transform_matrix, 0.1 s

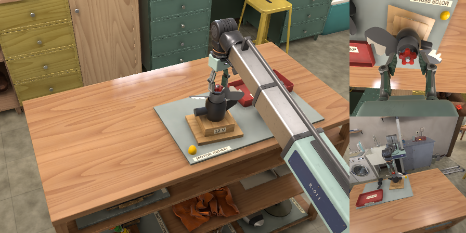R 813 -31 223, 0 0 -100, -15 99 0, 49. Base. Camera -148 598 1044, 69 -32 -65, -42 -91 1
matrix: -0.989 -0.148 -0.003 0.813 -0.148 0.989 0.000 -0.031 0.003 0.001 -1.000 0.223; gripper: 0.049
base: 0.000 0.000 0.000

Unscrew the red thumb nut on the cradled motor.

matrix: -0.992 -0.129 -0.003 0.813 -0.129 0.992 0.000 -0.031 0.003 0.001 -1.000 0.223
